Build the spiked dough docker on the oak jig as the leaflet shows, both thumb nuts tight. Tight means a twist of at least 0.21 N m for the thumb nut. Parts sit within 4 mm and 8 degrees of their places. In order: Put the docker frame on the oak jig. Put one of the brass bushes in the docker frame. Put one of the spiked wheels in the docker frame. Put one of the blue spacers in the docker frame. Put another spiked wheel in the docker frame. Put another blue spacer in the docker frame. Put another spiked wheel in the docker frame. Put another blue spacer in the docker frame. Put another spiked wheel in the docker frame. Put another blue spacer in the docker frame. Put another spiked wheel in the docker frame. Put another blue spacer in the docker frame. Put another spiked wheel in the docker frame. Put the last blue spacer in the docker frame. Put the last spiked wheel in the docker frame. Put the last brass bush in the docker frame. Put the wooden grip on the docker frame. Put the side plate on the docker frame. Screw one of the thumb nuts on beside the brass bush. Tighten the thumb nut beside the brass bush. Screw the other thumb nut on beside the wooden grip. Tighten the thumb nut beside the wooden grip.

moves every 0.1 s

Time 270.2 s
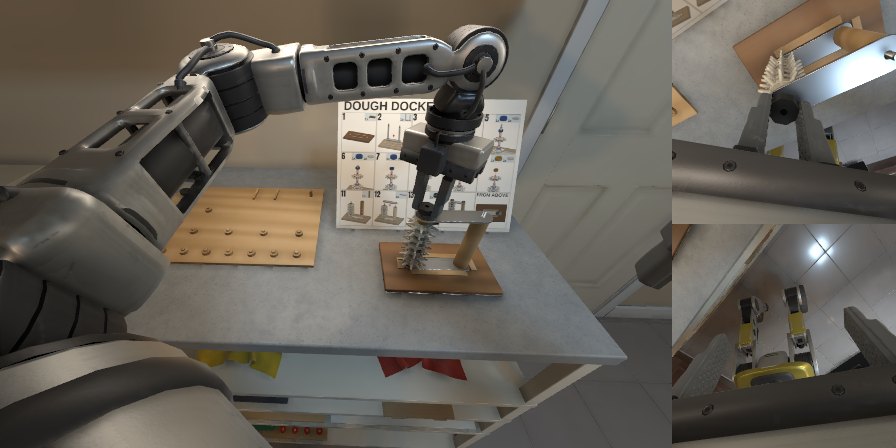C540 R565533269499600500582501443110e614510227 L539564337500600500567500426025e467517335 E535540

L499500500500551500500
L499500500500551500500
L499500500500551500500
L499500500500551501500
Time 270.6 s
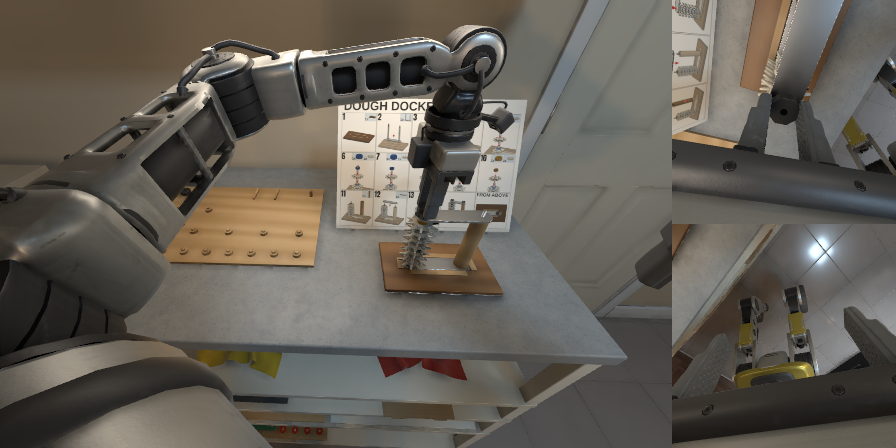C540 R565533269499600500582501443110e614510227 L539564337500600500495500400025e467519336 E535540

L499500500500551501500
L499500500500551500500
L499500500500551500500
L499500500500551501500
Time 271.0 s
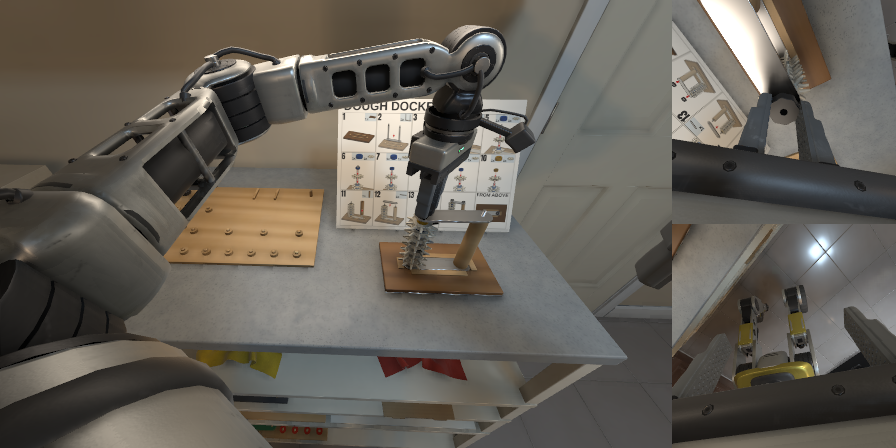C540 R565533269499600500582501443110e614510227 L539564337500600500426500433025e467521336 E535540

L500500500500551501500e501500500
L499500500500551500500
L499500500500551500500
L499500500500551500500
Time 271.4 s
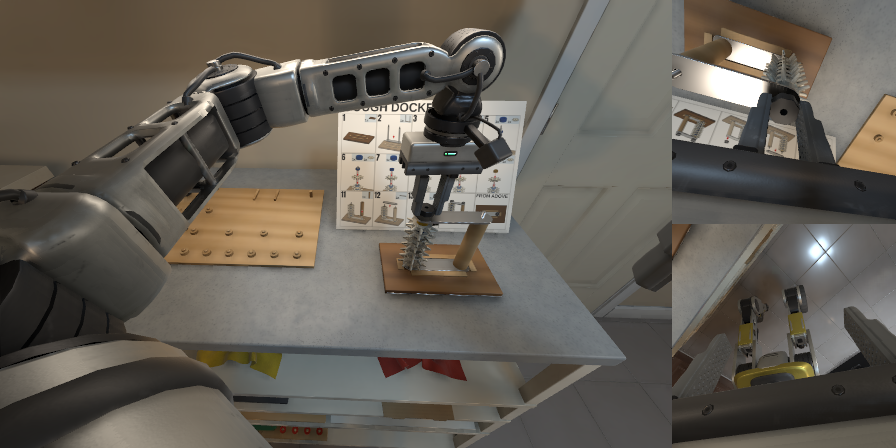C540 R565534269499600500582501443110e614510227 L539565337500600500400500505025e467522336 E535540

L500500500500551501500
L500500500500551500500
L499500500500551500500
L499500500500538500500
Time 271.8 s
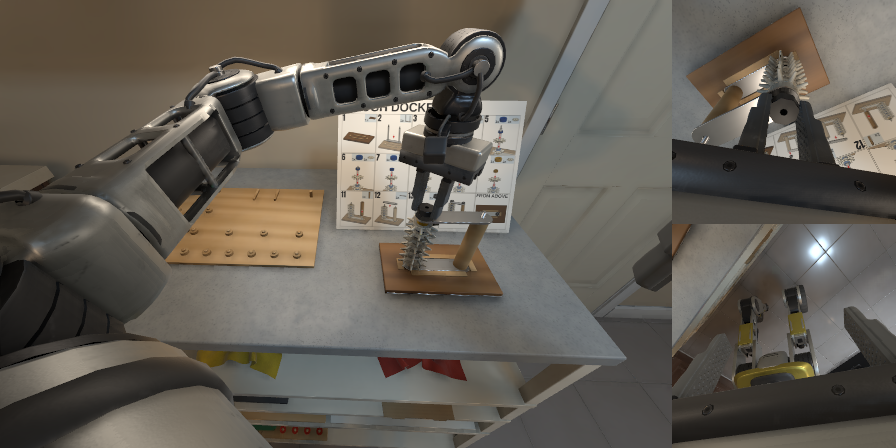C540 R565534269499600500582501443110e614510226 L538565337500600500431500573025e467523336 E535540

L500500500500517500500
hold
hold
L500500500500500500515
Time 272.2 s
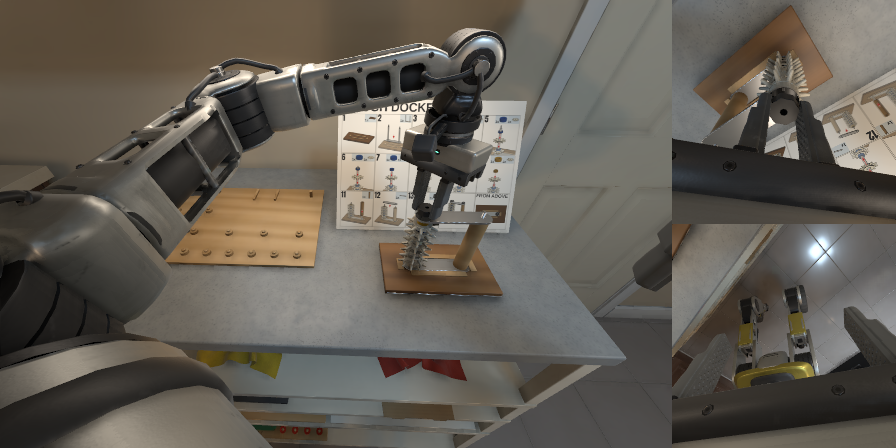C540 R565534269499600500582501443110e614510227 L539565337500600500437500578028e467523336 E535540

L500500500500500500511
hold
L500500500
L500500500500495500500
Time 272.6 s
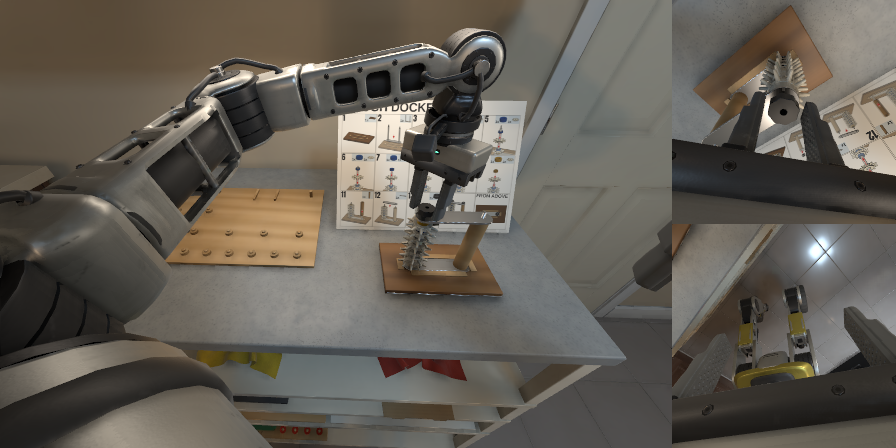C540 R565534269500600500582501443110e614510227 L538565337500600500437500578036e467523336 E535540

L500500500500476500500
L500500500500457500500e499494499
L500500500500450500500
L500499500500449500500
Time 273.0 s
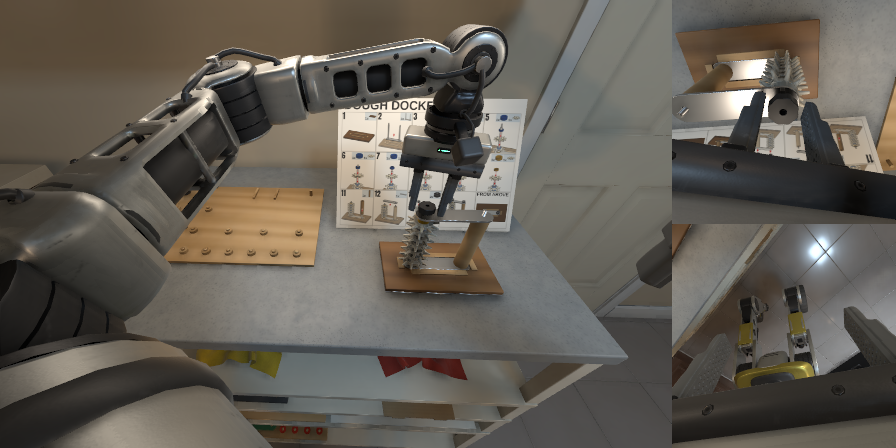C540 R565533269499600500582501443110e614510227 L538564337500600500403500524036e467521336 E535540

L500500500500449500500
L500500500500449500500
L500500500500449500500
L500500500500449499500
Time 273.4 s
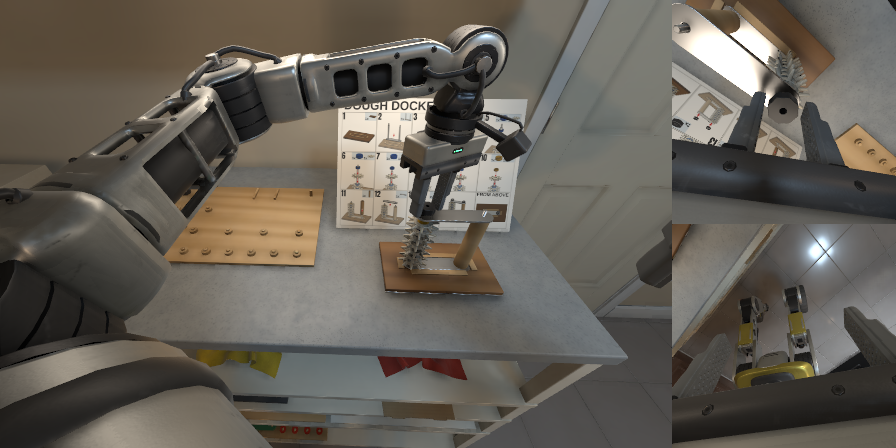C540 R565533269500600500582501443110e614510227 L538564337500600500414500449036e467520336 E535540

L500500500500449499500
L500500500500449500500
L500500500500449500500
L500500500500449500500
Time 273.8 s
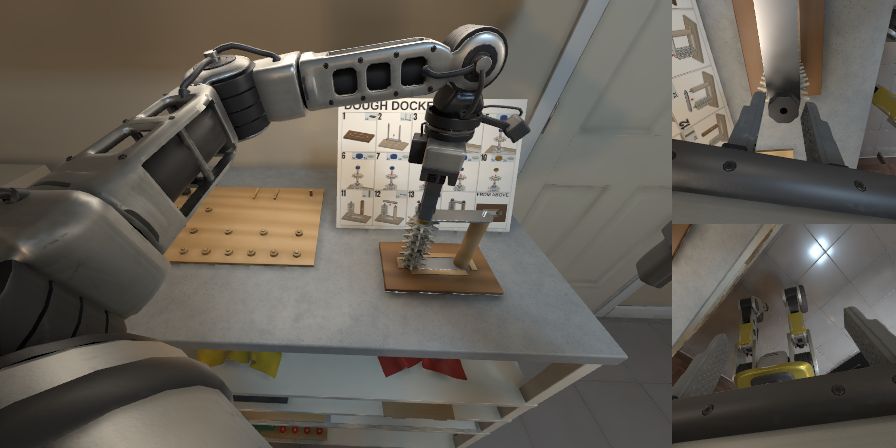C540 R565533269499600500582501443110e614510227 L538564337500600500476500403036e467520336 E535540

L500500500500449500500e499493499
L500500500500449500500
L500500500500449500500
L500500500500449500500
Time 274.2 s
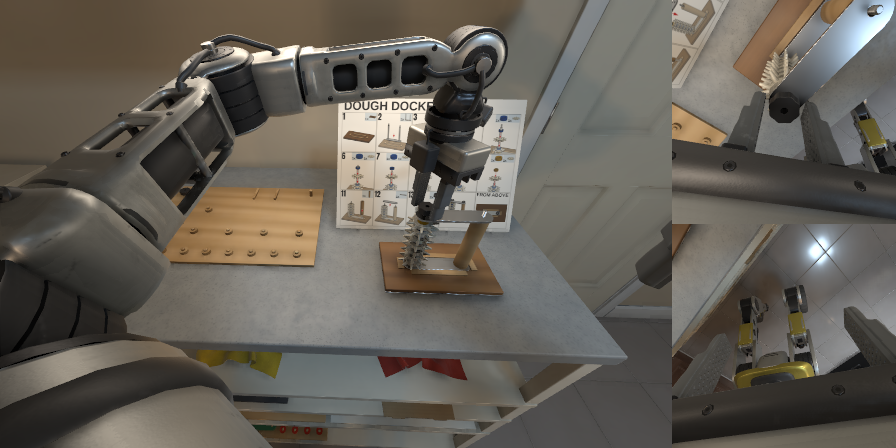C540 R565533269500600500582501443110e614510227 L538564337500600500552500414036e467518335 E535540

L500500500500449500500
L500500500500450500500
L500500500500450500500
L500500500500449500500
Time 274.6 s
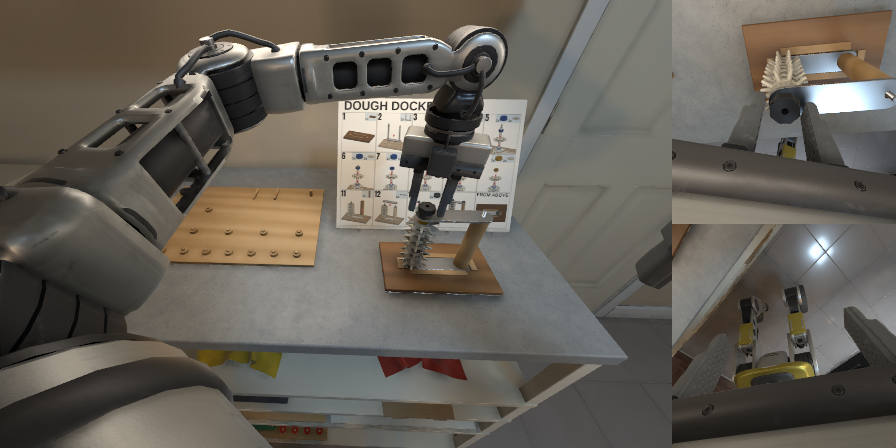C540 R565533269499600500582501443110e614510227 L538564337500600500597500475036e467517335 E535540

L500500500500449500500
L500500500500449500500
L500500500500449500500
L500500500500454500500e499494499
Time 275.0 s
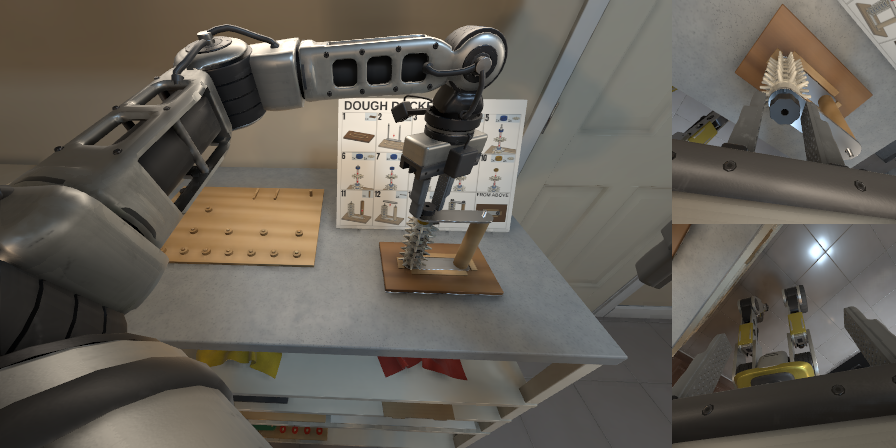C540 R565533269499600500582501443110e614510227 L538564337500600500590500543036e467515335 E535540

L500500500500473500500
L500500499500491500500
L500500499500499500500
L500500500
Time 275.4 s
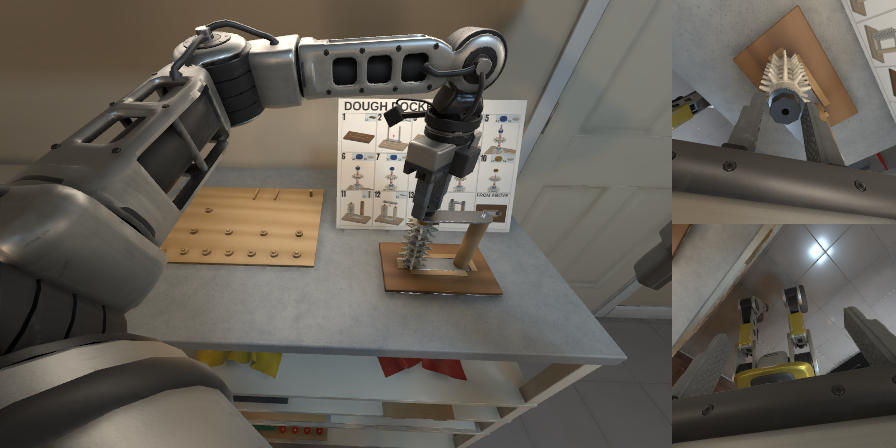C540 R565533269500600500582501443110e614510227 L538565337500600500577500563036e466514335 E535540

L500500500500500500481
L500500500500500500500
hold
hold
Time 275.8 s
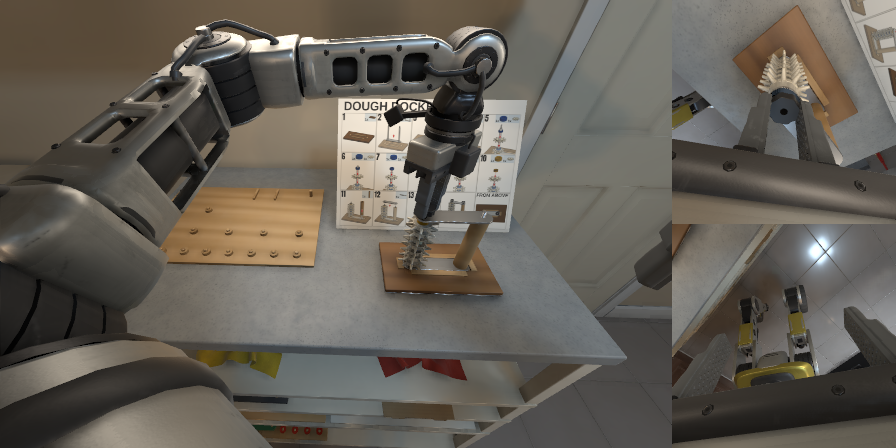C540 R565533269499600500582501443110e614510227 L539565337500600500577500563025e466514335 E535540

L499500500500505500500
L499500500500524500500
L499500500500543500500
L500500500500550500500
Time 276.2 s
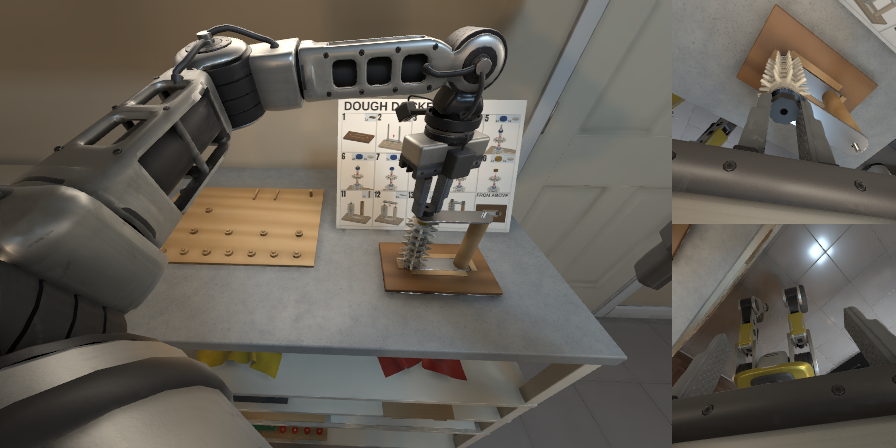C540 R565533269499600500582501443110e614510227 L538565337500600500597500523025e466515335 E535540

L500500500500551500500
L500500500500551500500
L499500500500551500500
L499500500500551500500
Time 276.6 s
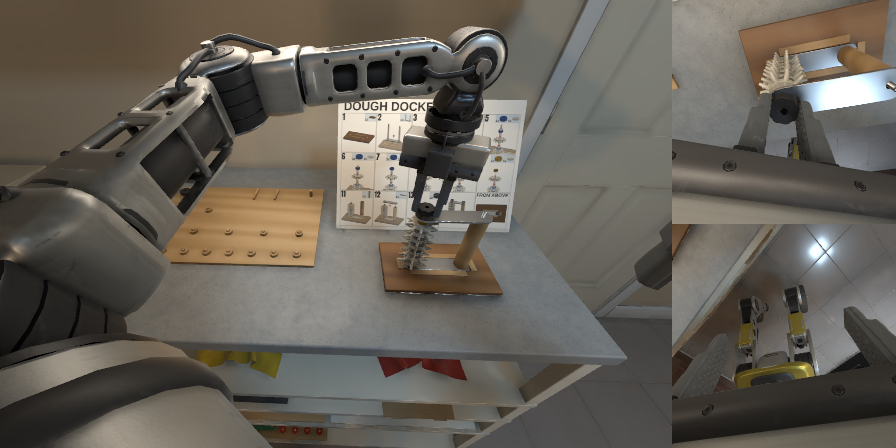C540 R565533269499600500582501443110e614510227 L538565337500600500585500448025e467517335 E535540

L499500500500551500500
L500500500500551500500e500500500
L500500500500551500500
L500500500500551500500
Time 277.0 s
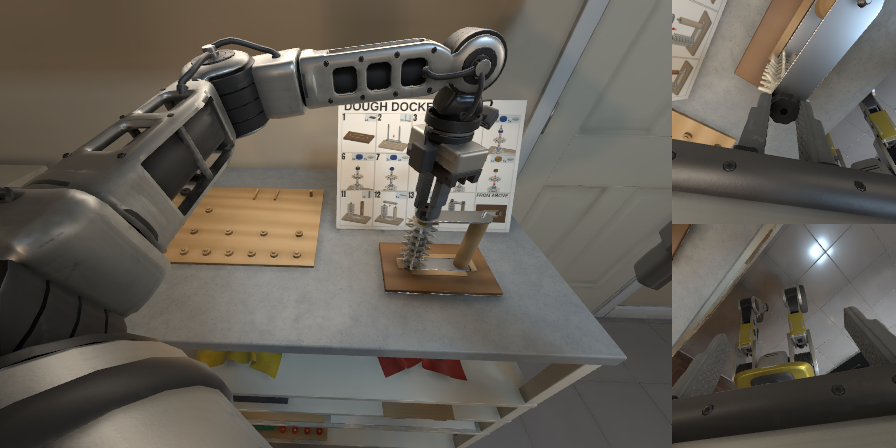C540 R565533269499600500582501443110e614510227 L539565337500600500533500406025e467518336 E535540

L499500500500551500500
L499500500500551500500
L499500500500551500500
L500500500500551501500
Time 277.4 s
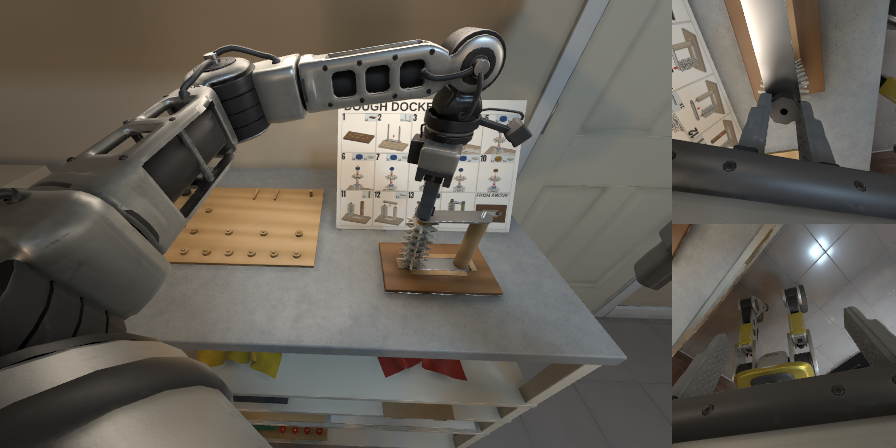C540 R565533269499600500582501443110e614510227 L538565337500600500448501415025e467520336 E535540

L500500500500551501500
L499500500500551500500
L499500500500551500500
L499500500500551501500
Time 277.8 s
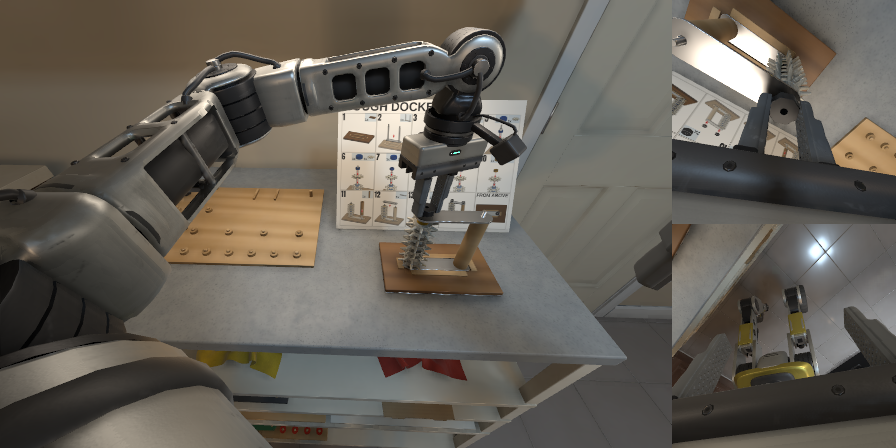C540 R565533269499600500582501443110e614510227 L539565337501600500403501477025e467522336 E535540

L499500500500551501500
L499500500500551501500e500500500
L499500500500551501500
L499500500500551501500
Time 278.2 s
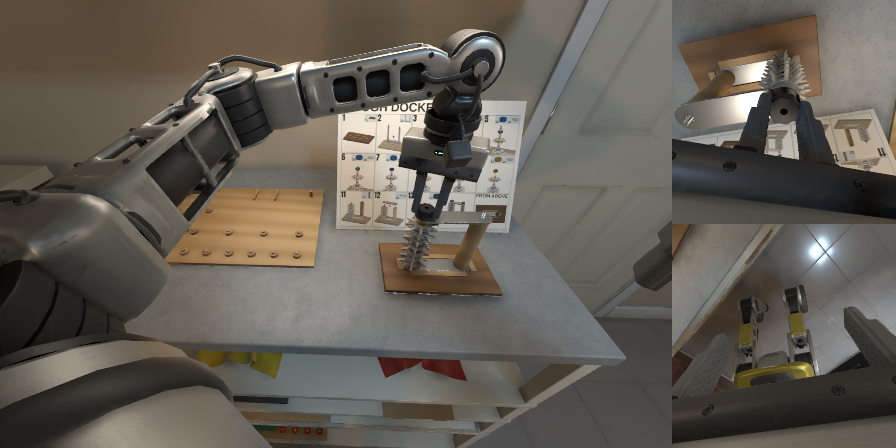C540 R565533269499600500582501443110e614510227 L539565337500600500415500552025e467523336 E535540

L499500500500546500500
L499500500500527500500
hold
L500500500500501501500
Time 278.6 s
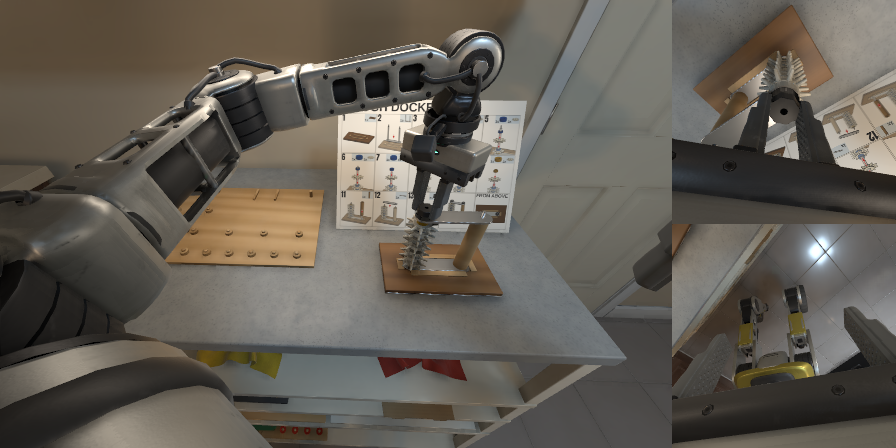C540 R565534269499600500582501443110e614510227 L539565337501600500437501578025e467523336 E535540

hold
L499500500
hold
L499500500500500500515
L499500500500500500511
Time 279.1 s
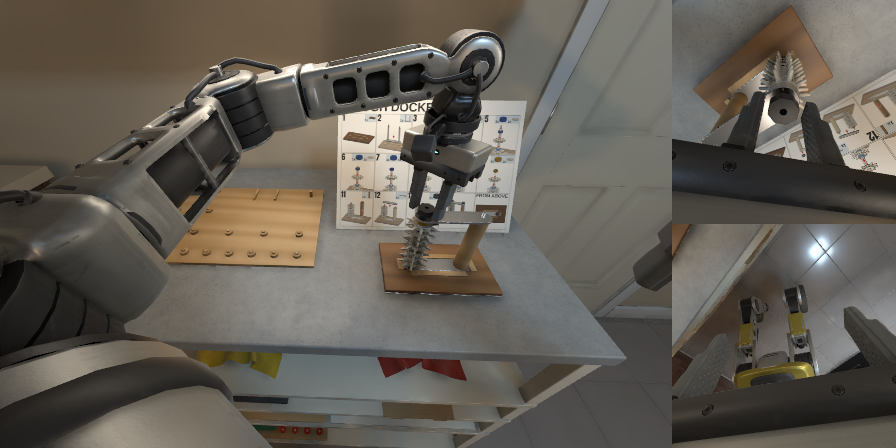C540 R565533269499600500582501443110e614510227 L538565338500600500437500578037e467523336 E535540

hold
L500500500500486500500
L500500500500465500500
L500500500500453500500
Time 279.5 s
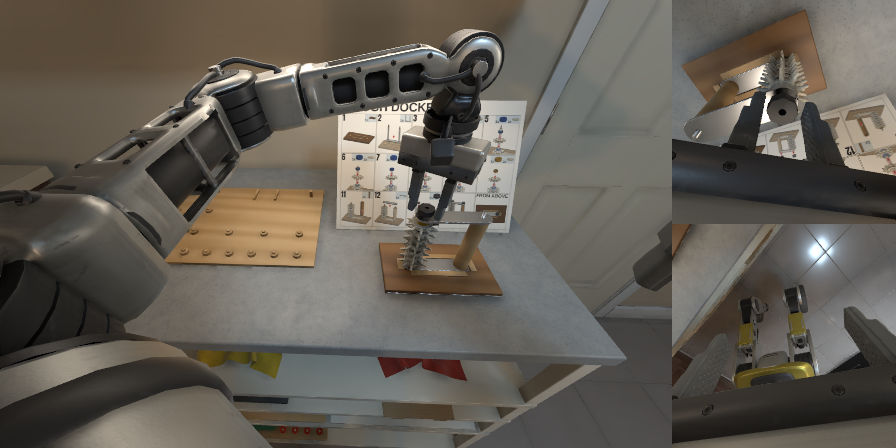C540 R565533269500600500582501443110e614510227 L538565338500600500414500552036e467523336 E535540

L500500500500449500500e500494499
L501500500500449500500
L500499500500449500500
L500499499500449500500
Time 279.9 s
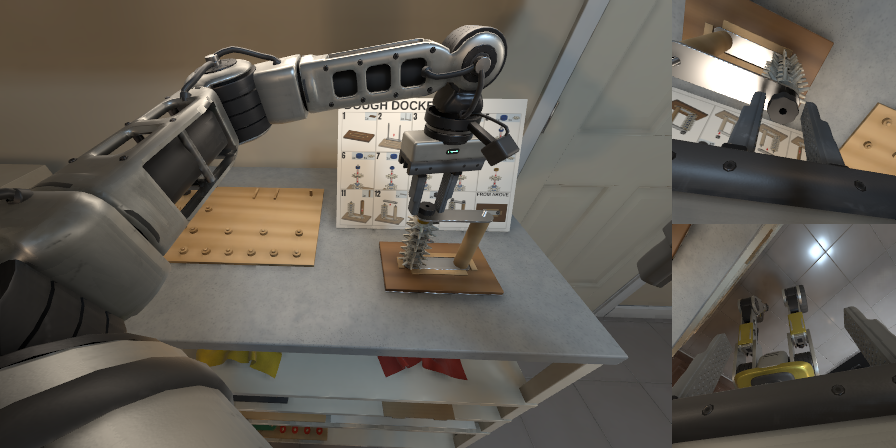C540 R565532269499600500582501443110e614510227 L538564337500600500403500476036e467521336 E535540

L500500500500449500500
L500500500500449500500
L500500500500449500500
L500500500500449500500
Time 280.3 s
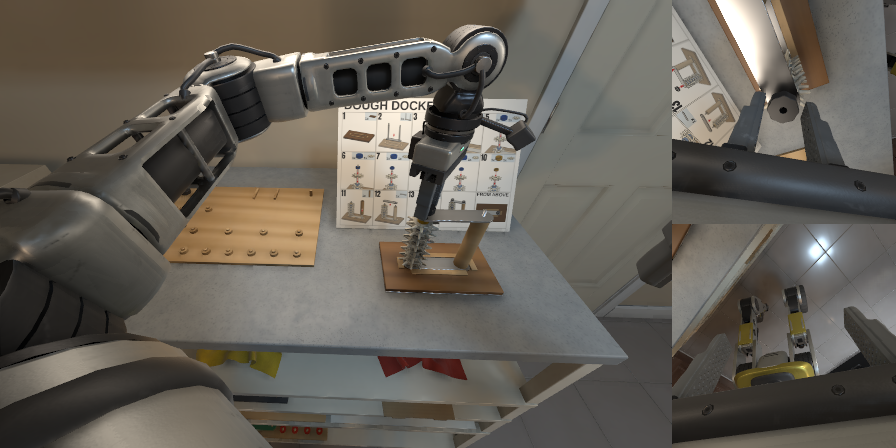C540 R565533269500600500582501443110e614510227 L538564337500600500449500414036e467520336 E535540

L500501500500449500500
L500500500500449499500
L500500500500449499500e499495500
L500500500500449500500
